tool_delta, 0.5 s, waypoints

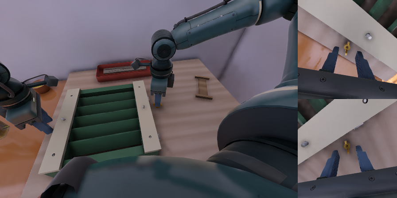R 36 349 320, 0 100 1, 15 -1 99, 38. L -327 350 206, 1 100 0, 55 0 -84, 38. Base. Head -28 48. Camera 398, 0 74 67, 100 0 0

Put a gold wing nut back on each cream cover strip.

R500500533500500500462 L501500533500500498462 B500500500 E500499
